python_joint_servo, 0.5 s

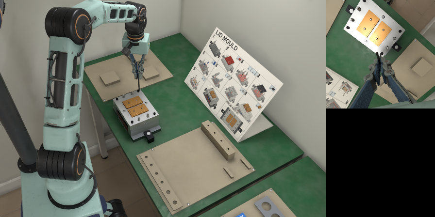R joints -65 32 -19 87 10 63 -19, 365 420 181, 0 -2 -100, -89 45 -1, 4. Torso joints 337. Base. Camera 115 -566 1059, 23 64 -73, 94 -33 1
arm.servo_j([-1.132, 0.563, -0.326, 1.520, 0.178, 1.100, -0.328])
arm.gripper.move(0.004)
torso.move(0.337)
base.move(0.000, 0.000, 0.000)

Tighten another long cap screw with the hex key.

arm.servo_j([-0.961, 0.552, -0.078, 1.506, 0.036, 1.087, -1.370])
arm.gripper.move(0.000)
torso.move(0.336)
